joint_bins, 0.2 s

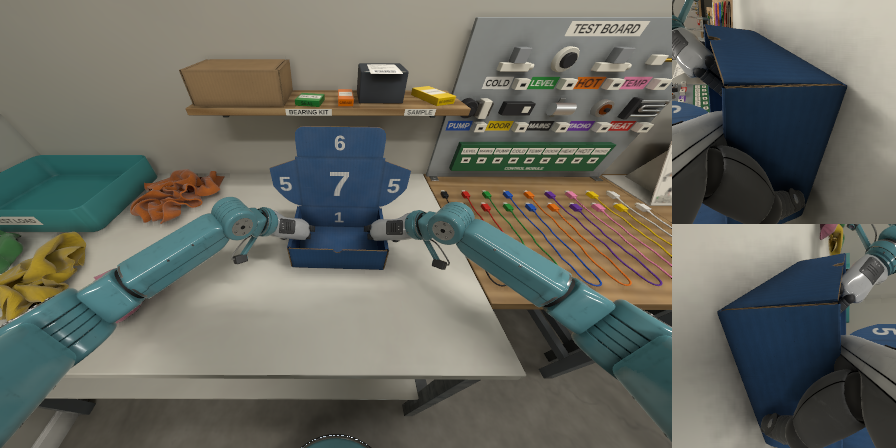R joints 57 37 -53 95 60 -45 -58, 618 -123 825, 64 -1 -77, 5 100 2, 6, tips 17 37 124, 21 58 124, 4 59 126. L joints 60 33 -56 92 56 -48 -59, 626 109 824, 66 6 -75, -1 100 8, 5, tips 15 -38 123, 21 -59 124, 5 -59 124. Torso joints 229. Base. Head 0 44. Camera 182 0 1287, 72 0 -69, 0 -100 0

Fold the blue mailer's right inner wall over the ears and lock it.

128 128 128 128 128 128 128 25 128 125 129 128 129 128 128 130 128 128 128 128 128 128 128 128 19 128 132 129 128 126 128 128 126 129 128 128 128 128 128 128
